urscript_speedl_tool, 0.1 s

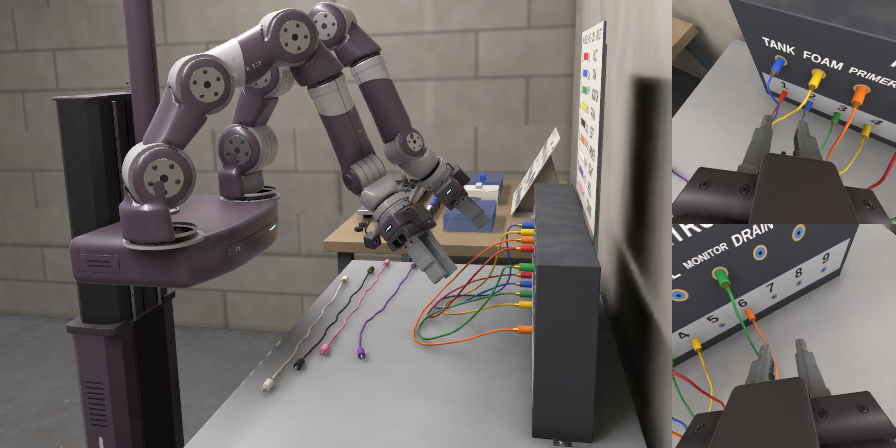R 170 345 1177, 57 71 -42, -59 -1 -81, 29. L 284 310 1446, 70 69 18, 6 19 -98, 29. Base. Camera 510, -1 21 98, 100 3 0

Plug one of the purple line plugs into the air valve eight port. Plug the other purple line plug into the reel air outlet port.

speedl(in_tool([-0.090, 0.031, -0.025, -0.41, -0.02, 0.44]), a=5) # right
rq_move(176) # right
speedl(in_tool([-0.086, -0.168, 0.042, 0.36, -0.07, -0.60]), a=5) # left
rq_move(176) # left
set_base([0.000, 0.000, 0.00])
